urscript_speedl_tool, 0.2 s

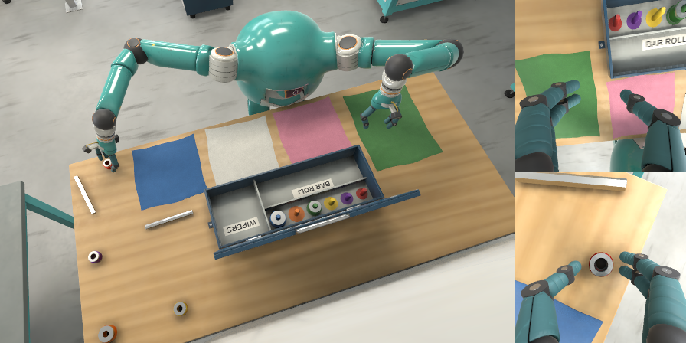R -604 1151 529, -30 92 -26, -67 -1 74, 55, tips 0 -37 145, 12 36 146, -12 36 146. L 390 966 580, 4 98 -19, -99 1 -12, 58, tips 0 38 145, 12 -37 147, -12 -37 147. Base. Camera 1180, -2 92 39, 100 2 0

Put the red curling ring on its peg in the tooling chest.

speedl(in_tool([0.000, -0.001, 0.004, 0.00, 0.00, 0.00]), a=5) # right
rq_move(145) # right
set_thumb([0.000, 0.013, 0.000]) # right
set_index([0.000, -0.013, 0.000]) # right
set_middle([0.000, -0.013, 0.000]) # right
speedl(in_tool([0.000, 0.000, 0.000, 0.00, 0.00, 0.00]), a=5) # left
rq_move(139) # left
set_thumb([0.000, 0.000, 0.000]) # left
set_index([0.000, 0.000, 0.000]) # left
set_middle([0.000, 0.000, 0.000]) # left
set_base([0.000, 0.000, 0.00])
